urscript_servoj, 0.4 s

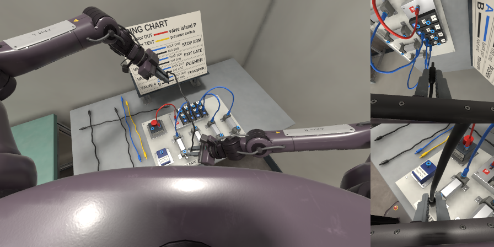R joints 72 59 -124 131 -9 -17 -127, 289 -25 972, 14 68 -72, 98 -21 0, 11. L joints 94 41 -99 82 -54 32 48, 576 86 1133, 1 -64 -77, 100 -3 3, 11. Torso joints 873. Base. Head 0 62. Camera 121 0 1564, 47 0 -88, 0 -100 0
servoj([1.2620, 1.0215, -2.1701, 2.2805, -0.1626, -0.2976, -2.2226]) # right
rq_move(228) # right
servoj([1.6452, 0.7187, -1.7294, 1.4287, -0.9484, 0.5608, 0.8397]) # left
rq_move(229) # left
set_torso([0.873])
set_base([0.000, 0.000, 0.0000])
set_head([0.0013, 1.0814])

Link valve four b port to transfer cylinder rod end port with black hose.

servoj([1.3109, 1.2994, -2.1224, 2.2220, -0.2606, -0.0591, -2.2736]) # right
rq_move(254) # right
servoj([1.5345, 0.4129, -1.7772, 1.1130, -0.8786, 0.5974, 0.7993]) # left
rq_move(255) # left
set_base([0.000, 0.000, -0.0001])
set_head([-0.0005, 1.0816])
